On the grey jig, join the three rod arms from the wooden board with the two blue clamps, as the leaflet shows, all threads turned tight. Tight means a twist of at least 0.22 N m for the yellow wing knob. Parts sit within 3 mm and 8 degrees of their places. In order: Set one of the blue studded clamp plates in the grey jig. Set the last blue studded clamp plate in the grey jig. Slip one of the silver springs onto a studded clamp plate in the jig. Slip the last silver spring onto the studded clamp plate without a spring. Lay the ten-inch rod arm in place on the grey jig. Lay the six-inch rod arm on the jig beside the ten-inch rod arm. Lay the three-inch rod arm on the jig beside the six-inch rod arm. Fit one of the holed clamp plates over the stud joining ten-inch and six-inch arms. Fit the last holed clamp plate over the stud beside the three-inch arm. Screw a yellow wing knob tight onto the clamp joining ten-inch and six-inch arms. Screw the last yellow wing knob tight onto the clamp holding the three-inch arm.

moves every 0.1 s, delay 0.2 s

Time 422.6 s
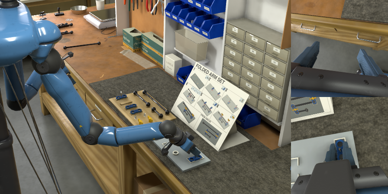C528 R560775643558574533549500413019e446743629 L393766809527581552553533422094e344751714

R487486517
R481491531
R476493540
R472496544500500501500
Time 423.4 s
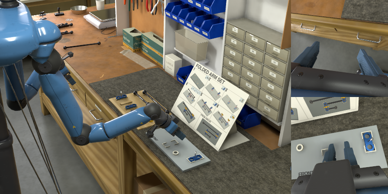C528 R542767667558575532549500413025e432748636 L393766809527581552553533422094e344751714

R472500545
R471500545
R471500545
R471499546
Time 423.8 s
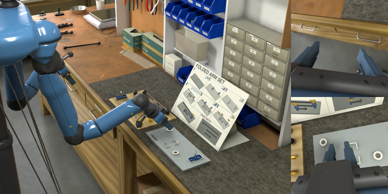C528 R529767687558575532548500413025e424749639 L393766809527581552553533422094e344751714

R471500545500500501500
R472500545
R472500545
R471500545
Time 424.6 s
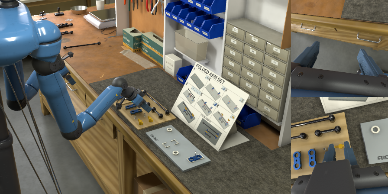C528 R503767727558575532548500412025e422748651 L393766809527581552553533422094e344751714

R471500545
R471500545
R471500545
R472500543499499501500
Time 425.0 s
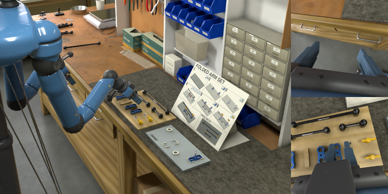C528 R492767745558575532548500412025e422746659 L393766809527581552553533422094e344751714

R473500542
R474501541
R475502539
R477503536
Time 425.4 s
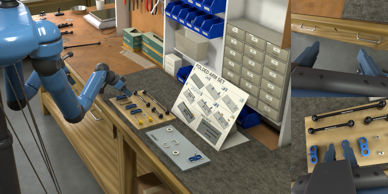C528 R480767764557576531549500413025e421741672 L393766809527581552553533422094e344751714

R480505532
R485507522
R491507512
hold
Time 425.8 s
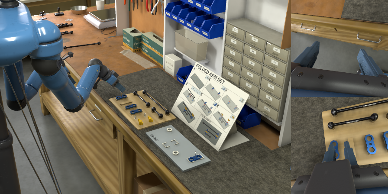C528 R469769782557576531549500413025e419733686 L393766809527581552553533422094e343751714

R499500501
hold
R500500500
hold
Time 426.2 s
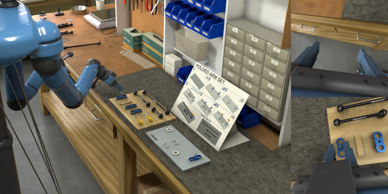C528 R468771784557576532549500413025e419732687 L393766809527581552553533422094e344751714

R502504501
R504509502
R506512503
R507514503
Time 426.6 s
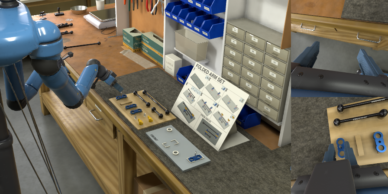C528 R468772784557576532549500413025e419732687 L393766809527581552553533422094e344751714

R506511503
R504506502
hold
R500501500
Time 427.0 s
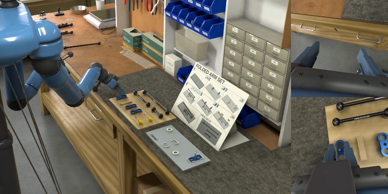C528 R470777785557576532549500413025e420731689 L393766809527581552553533422094e344751714

R500500499500500500476
hold
R500500500
hold
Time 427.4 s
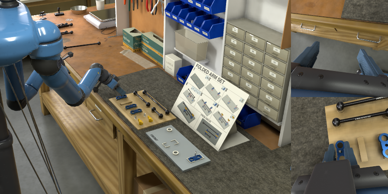C528 R471778786557576532549500413025e420730689 L393766809527581552553533422094e344751714

hold
hold
hold
hold
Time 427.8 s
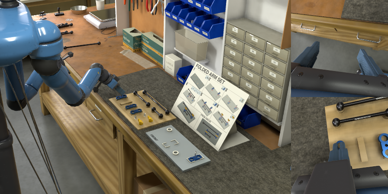C528 R471778786557576532549500413005e420730689 L393766809527581552553533422094e344751714

R500493499
R500487499
R502486497
R505488492
R511491480
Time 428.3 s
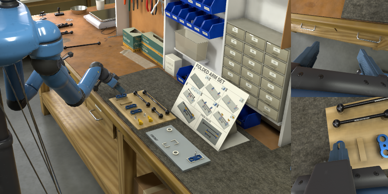C528 R471775785557576532549500413005e420730689 L393766809527581552553533422094e344751714

R517494468
R523497459
R526498454
R528499452
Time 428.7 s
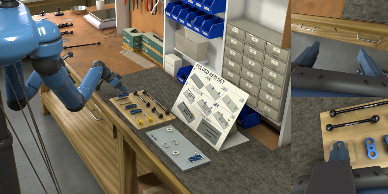C528 R477771775556576532549500413005e422738678 L393766809527581552553533422094e344751714

R528499452
R527500453
R527500453
R527500452
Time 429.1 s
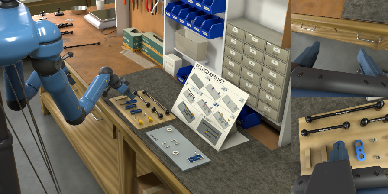C528 R489770754556576532549500413005e423745663 L393766809527581552553533422094e344751714

R527500452
R527500452
R527499452
R527499453
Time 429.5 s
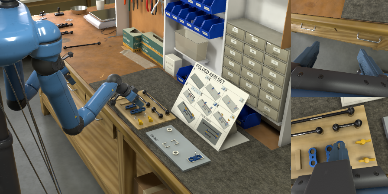C528 R501770732556576532549500413005e422748650 L393766809527581552553533422094e344751714

R527500453
R527500452
R527500452
R527500453
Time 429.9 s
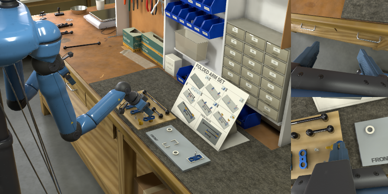C528 R512770714556576532549500413005e421749644 L393766809527581552553533422094e344751714

R526500455
R525501457500501500500
R524503458
R521504461
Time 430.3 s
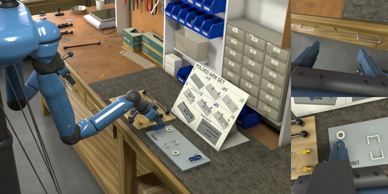C528 R525771691556576532549500413005e423750639 L393766809527581552553533422094e344751714

R519506466
R513508476
R507507487
R503504495
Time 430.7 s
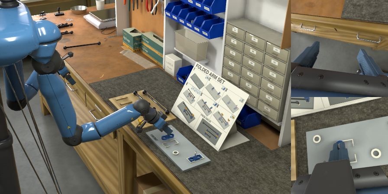C528 R534773675557576532549501413005e426749637 L393766809527581552553533422094e344751714

hold
hold
hold
R500502500502500497500
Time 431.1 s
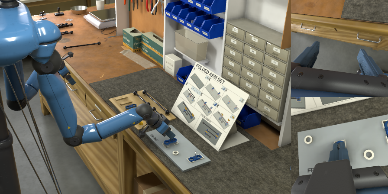C528 R535775673557576532548500413005e426749636 L393766809527581552553533422094e344751714

R500503500503500494500
R499504500503500495500
R499504499502500496500
R499503499501500498500
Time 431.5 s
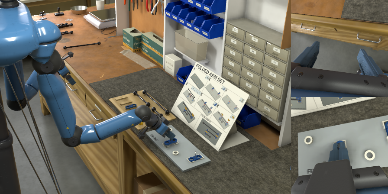C528 R535776673561572534549500413005e423750635 L393766809527581552553533422094e344751714

R498502499500500501500
R499502500498500503500
R500502500497500504500
R501503501498500505500
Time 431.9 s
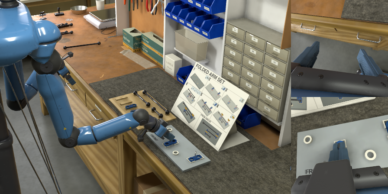C528 R535777672562571535549501413005e422750635 L393766809527581552553533422094e344751714

R501502501498500504500
R501500500
hold
hold
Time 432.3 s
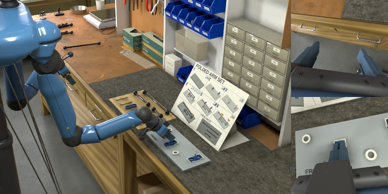C528 R535778673557576532549500413005e425749636 L393766809527581552553533422094e344751714

hold
R500500500500500500514
hold
hold
hold
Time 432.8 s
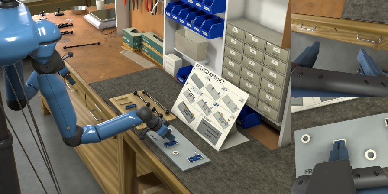C528 R535778673557576532549500413007e426749636 L393766809527581552553533422094e344751714

hold
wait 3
R496495498
R492489496500500500508
R490485495
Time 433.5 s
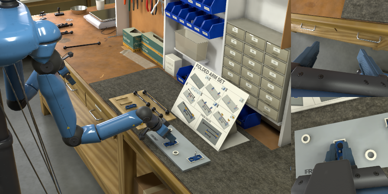C528 R535778673557576532549500413019e426749636 L393766809527581552553533422094e344751714

R490483496
R489486505
R487491516
R480494529500500501500
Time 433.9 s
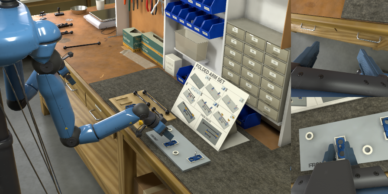C528 R532772671557576532549500413027e423750635 L393766809527581552553533422094e344751714

R473496538
R470497543
R468499545
R468500545500500501500
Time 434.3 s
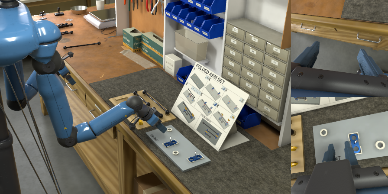C528 R523769682557576531548500412027e419750636 L393766809527581552553533422094e344751714

R468500544
R469500544
R470501543500499501500
R471503541
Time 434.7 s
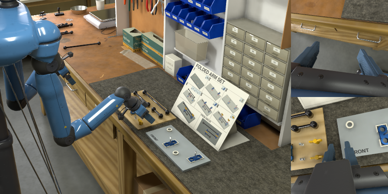C528 R507769705556577531548500412027e416751639 L393766809527581552553533422094e344751714

R473506539
R475510535
R478513530
R486514519
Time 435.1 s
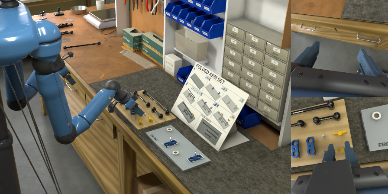C528 R496771721556577531548500412027e416750643 L393766809527581552553533422094e344751714

R494513508499500501500
R498507503
hold
R500500500
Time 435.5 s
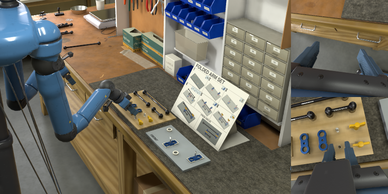C528 R489777730555578530548500412027e416750645 L393766809527581552553533422094e344751714

hold
hold
R502503500
R504507501
R505511503
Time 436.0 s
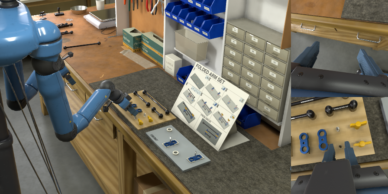C528 R489777730555578530548500413027e416750646 L393766809527581552553533422094e344751714

R506513504
R506510503
R504506501
R501503500
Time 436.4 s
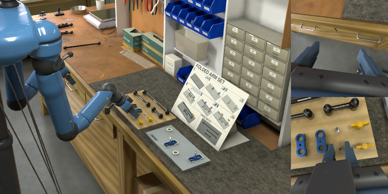C528 R491782731555578530548500413027e417750647 L393766809527581552553533422094e344751714

hold
hold
R500500500500499499474
hold
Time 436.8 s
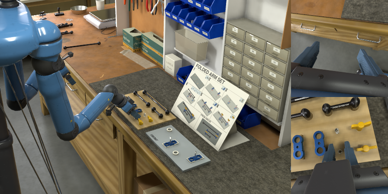C528 R492783731555578530548500412027e417750647 L393766809527581552553533422094e344751714

R500500500500500500500
hold
hold
hold
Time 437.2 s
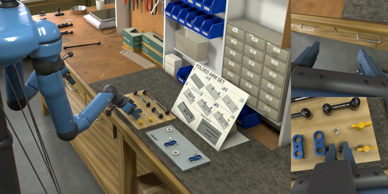C528 R492784732555577531549500413012e417750647 L393766809527581552553533422094e344751714

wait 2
R500493500
R500486499
R502478497
R506471493
